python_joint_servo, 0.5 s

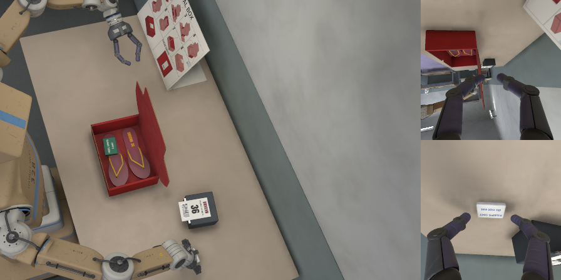R joints 93 40 -122 56 -42 12 18, 571 -442 32, 36 4 -93, -12 99 0, 76, tips 0 -46 146, 0 46 147. L joints 108 51 -123 61 -26 64 -34, 537 317 240, 22 -81 -54, 97 20 10, 21, tips 0 19 146, 0 -19 147. Torso joints 469. Base. Camera 234 -586 1760, 29 30 -91, 93 -32 19
right.servo_j([1.619, 0.704, -2.135, 0.976, -0.729, 0.207, 0.318])
right.gripper.move(0.076)
right.move_thumb(0.000, -0.046, 0.146)
right.move_index(0.000, 0.046, 0.147)
left.servo_j([1.882, 0.890, -2.138, 1.060, -0.447, 1.113, -0.602])
left.gripper.move(0.021)
left.move_thumb(0.000, 0.019, 0.146)
left.move_index(0.000, -0.019, 0.147)
torso.move(0.469)
base.move(0.000, 0.000, 0.000)

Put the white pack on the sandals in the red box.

right.servo_j([1.556, 0.676, -2.130, 0.915, -0.683, 0.210, 0.310])
right.gripper.move(0.058)
right.move_thumb(0.000, -0.041, 0.146)
right.move_index(0.000, 0.040, 0.146)
left.servo_j([1.879, 0.887, -2.138, 1.054, -0.446, 1.117, -0.601])
left.gripper.move(0.022)
